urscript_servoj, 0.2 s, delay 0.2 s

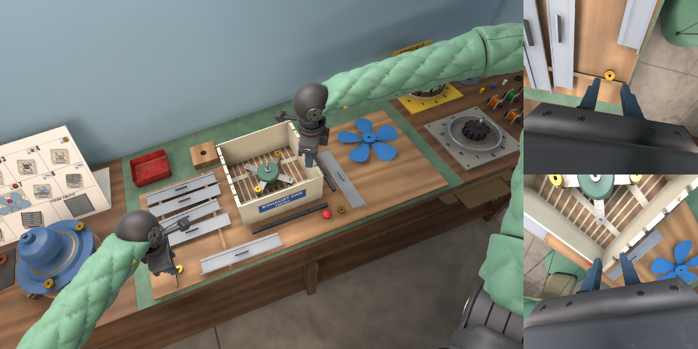R joints -24 121 29 122 -66 77 17, 608 -391 171, 1 -1 -100, 44 -90 1, 33. L joints 108 34 -105 106 -77 80 -50, 738 59 82, 0 -1 -100, -87 49 -1, 37. Torso joints 460. Base. Camera 289 65 879, 45 -38 -81, -75 -65 -11
servoj([-0.4133, 2.1036, 0.5047, 2.1373, -1.1593, 1.3355, 0.3026]) # right
rq_move(179) # right
servoj([1.8869, 0.5874, -1.8408, 1.8506, -1.3497, 1.4037, -0.8685]) # left
rq_move(169) # left
set_torso([0.460])
set_base([0.000, 0.000, 0.0000])

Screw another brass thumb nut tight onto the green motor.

servoj([-0.3347, 1.9048, 0.5166, 2.3579, -1.2469, 1.4629, -0.2899]) # right
rq_move(169) # right
servoj([1.8850, 0.5872, -1.8418, 1.8483, -1.3507, 1.4030, -0.8705]) # left
set_torso([0.461])
set_base([0.000, 0.000, -0.0005])
